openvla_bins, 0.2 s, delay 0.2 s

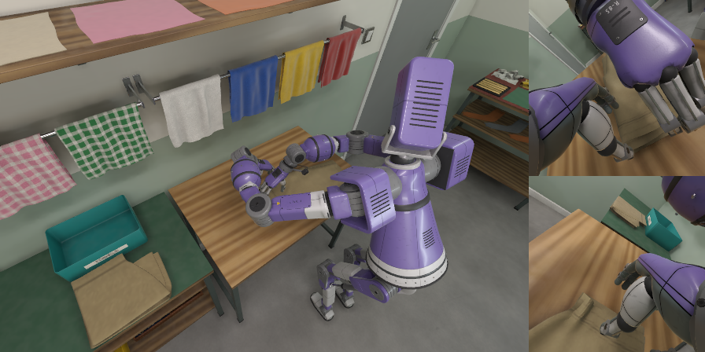R 47 81 1206, -2 66 75, -87 36 -34, 69, tips 15 5 125, 21 89 125, 4 89 125, -13 89 122. L -1 17 1261, -2 66 75, -87 36 -33, 70, tips 15 -4 125, 21 -89 125, 4 -89 125, -13 -90 122. Base. Camera 1052, 2 -66 -75

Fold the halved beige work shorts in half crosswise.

128 134 137 128 128 128 186 128 128 128 128 128 128 128 128 128 128 128 128 129 134 137 128 128 128 186 128 128 128 128 128 128 128 128 128 128 128 128 128 128 128
